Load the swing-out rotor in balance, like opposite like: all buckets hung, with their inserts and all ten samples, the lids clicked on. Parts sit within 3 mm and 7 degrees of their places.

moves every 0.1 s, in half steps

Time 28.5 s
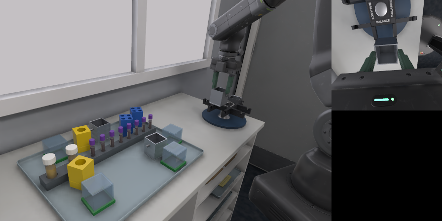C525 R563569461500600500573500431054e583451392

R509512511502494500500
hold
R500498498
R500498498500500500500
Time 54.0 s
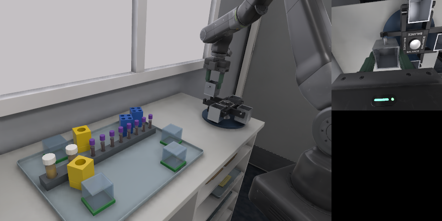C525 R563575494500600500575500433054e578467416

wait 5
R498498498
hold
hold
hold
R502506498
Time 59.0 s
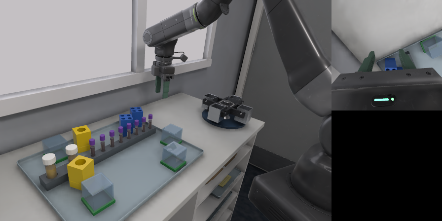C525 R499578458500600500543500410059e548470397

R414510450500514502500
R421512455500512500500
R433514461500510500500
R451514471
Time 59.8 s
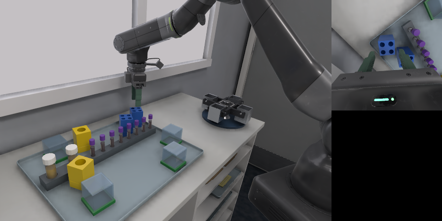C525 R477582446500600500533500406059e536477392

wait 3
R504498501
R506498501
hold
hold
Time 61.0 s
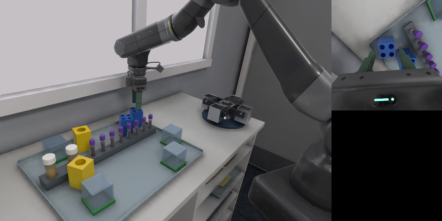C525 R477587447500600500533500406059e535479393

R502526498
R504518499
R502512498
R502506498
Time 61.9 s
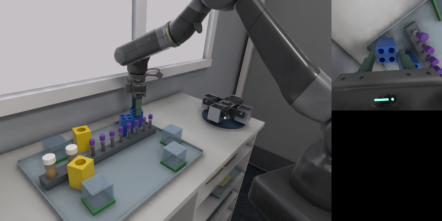C525 R477592446500600500533500406059e533481394

R502498500500500500460
hold
hold
R502498498500500500460
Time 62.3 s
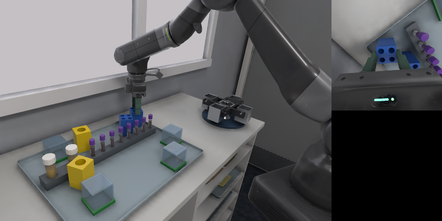C525 R477592446500600500533500406045e533482394

R502498498500500500490
R502498498500500502490
R504498499500500502490
R502498498500500500500
hold
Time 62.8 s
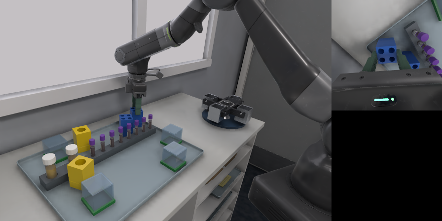C525 R477592446500600500533500406045e533481394

R502498500
hold
hold
hold
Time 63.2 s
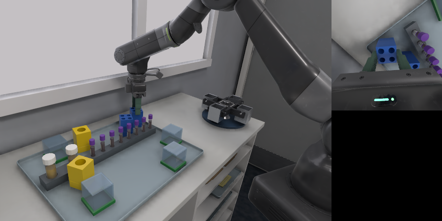C525 R477592446500600500533500406045e533481394

R502484498
R502468498
R504452501
R510444503
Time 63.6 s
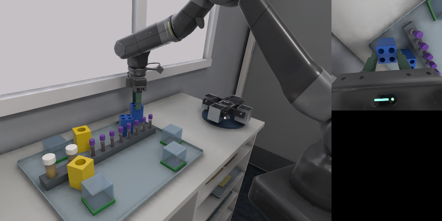C525 R477585447500600500533500406045e535479393

R526444514500498500500
R547452524500496500500
R568460535500494500500
R583464543500492500500
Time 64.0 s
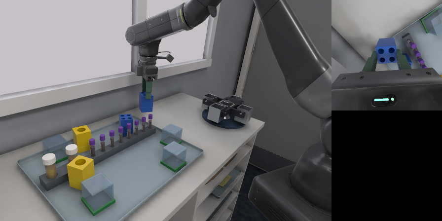C525 R488576453500600500536500407045e543472394

R591468546500488500500
R590472548500486500500
R590474548500484500500
R592478549500480500500
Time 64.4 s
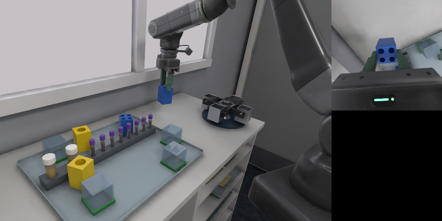C525 R508570463500600500547500412045e554466398

R592480549500480498500
R592482549500480498500
R590482548500478500500
R592486549500478500500
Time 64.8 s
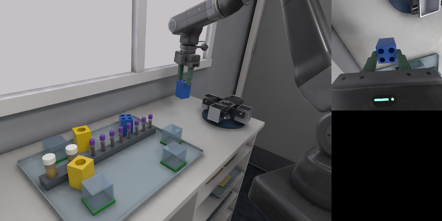C525 R527567474500600499561500420045e564463402

R592488549502480500500
R592490549502482500500
R592492549500484498500
R590494548500488498500
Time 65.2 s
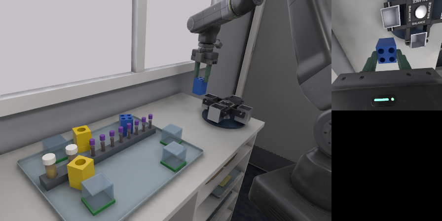C525 R548565485500600500570499429045e573462407

R583500545500490500500
R573504540500492500500
R553506527500494500500
R534506517
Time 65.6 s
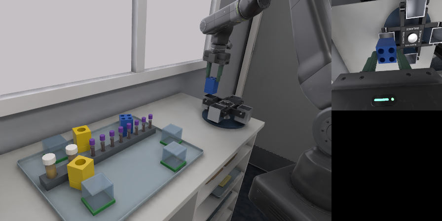C525 R561566493500600499574500433045e579464413

R517504506
hold
hold
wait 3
R498498498
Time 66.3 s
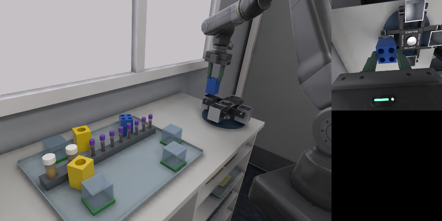C525 R563567493500600499574500433045e580464414

R496498497
hold
hold
hold
R503506496502496500500
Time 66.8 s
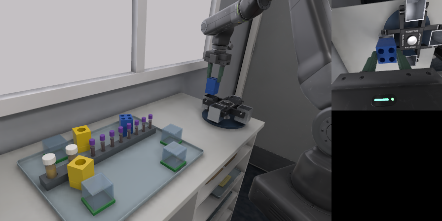C525 R562567493500600500574500433045e579464414

R503516496502494500500
R500520498
R500522498
R500528498
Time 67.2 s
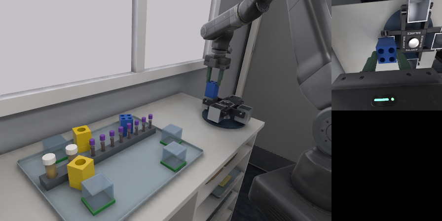C525 R562572493500600500576500435045e579465415

R500534498
R500546498
R500558498
R501560496
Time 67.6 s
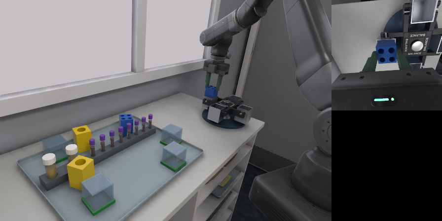C525 R562579493500600501576501435045e578468418

R501552496
R501538496
hold
hold
hold
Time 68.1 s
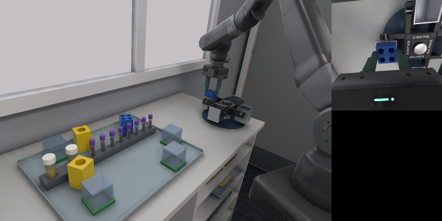C525 R562583493500600501576501435045e577470419

R503522496
R503528494
R503532494
R503530494
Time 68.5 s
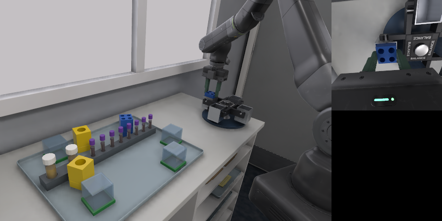C525 R562585493500600501576501435045e576471420

R503526494
R503518496
R501510496
R501502496
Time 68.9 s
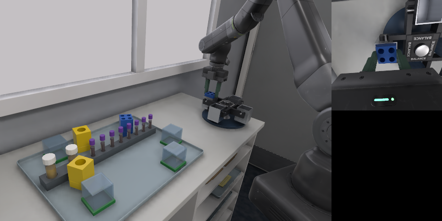C525 R562585493500600501576500435045e576471420

R501500496
hold
hold
R501502496498500500512
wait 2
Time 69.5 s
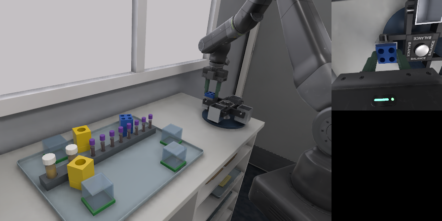C525 R562585493500600500576500435045e576471420

hold
hold
hold
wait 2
R500482498
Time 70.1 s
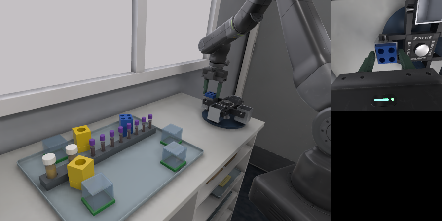C525 R562586493500600500576499435057e576471421

R498468498
R485462488
R467464475500502500503
R441470456500506500500
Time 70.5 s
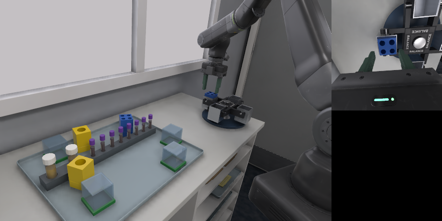C525 R559579491500600500576500435057e576467416

R425478444500508500500
R416486436500510500500
R412490436500512500500
R412494436500514500500
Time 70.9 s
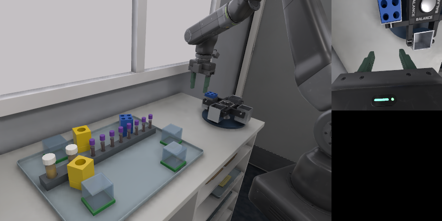C525 R541575478501600500570500429060e569464407

R412496436500516502500
R412498434500518502500
R412500434500520500500
R412502436500522500500
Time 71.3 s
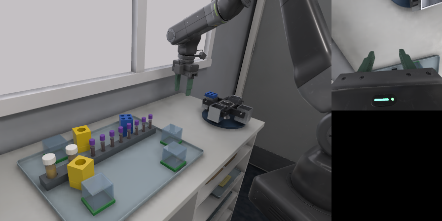C525 R521575464501600500560500420060e560463399

R412502436500522502500
R412504436500522502500
R412506436500520502500
R412508436500518500500
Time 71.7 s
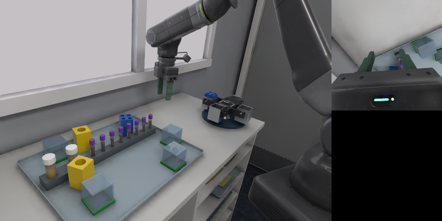C525 R501576451500600500546500411060e551465393

R414508436500518500500
R414508436500516502500
R415510438500512502500
R421514441500510502500
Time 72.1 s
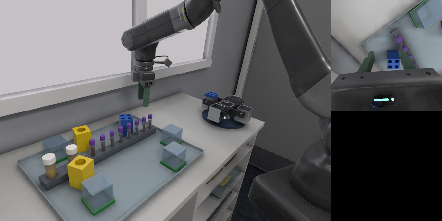C525 R482579437500600501536500407060e541469386

R430516448498508502500
R451512461498506500500
R469510476
R485506488
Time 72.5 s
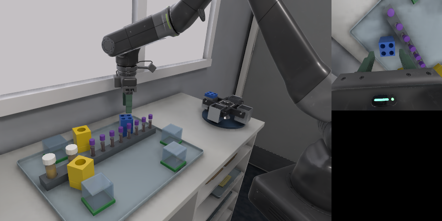C525 R470582428501600500531500405060e534475383

hold
hold
hold
hold
R504498499
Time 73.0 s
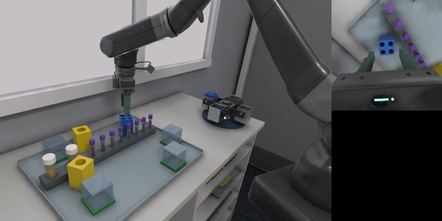C525 R469582428500600500531499405060e533475382

R506496499
R506496501
hold
hold
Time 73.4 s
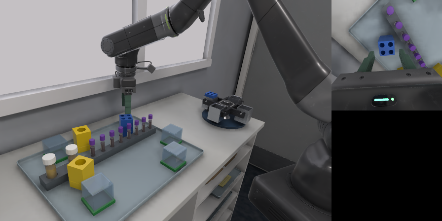C525 R470582428500600500531499405060e534475383

hold
R502512498
R502526498502502502500
R502532500
R502530500500500500500
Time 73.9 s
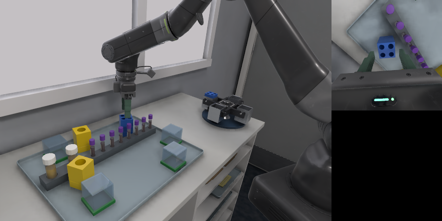C525 R469587428500600500530500405060e532476383

R502526498
R502518498
R504512499
R504508501
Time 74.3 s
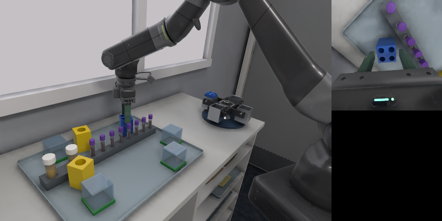C525 R470592428500600500531500405060e531479384

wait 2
R502498498500500500460
R502498498500500500460
R502498498500500500460
hold
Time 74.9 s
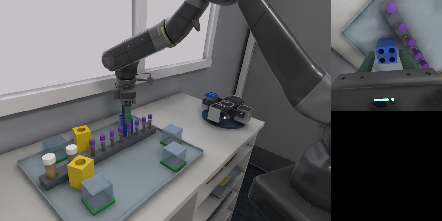C525 R470592428500600500531500405050e530479384

R502498498500500500460
R502498498500500500490
R502498498500500500490
R502498498500500502490
hold
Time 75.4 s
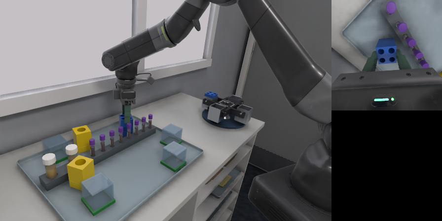C525 R470592428500600500531500405045e530479384

R502498500500500500500
hold
hold
hold
R502484498
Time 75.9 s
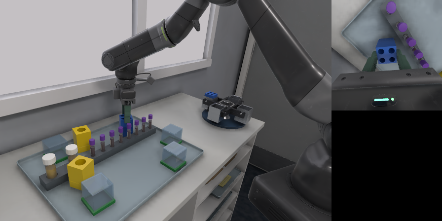C525 R470592428500600500531500405045e530479384

R502466498
R504440501
R510422501
R526410505500498500500
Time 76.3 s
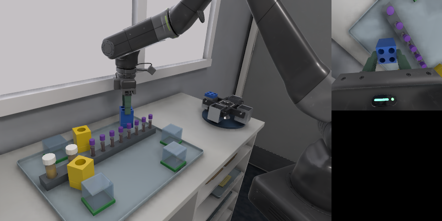C525 R470581428500600500531500405045e535474382

R545410512
R566420519500496500500
R582434521500494500500
R592450524500492500500
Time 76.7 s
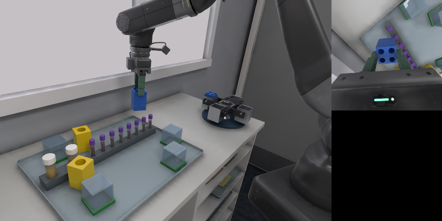C525 R483564432500600500534500406045e548462381

R597462527500490500500
R599472527500488500500
R601478528500488500500
R603484528500486498500
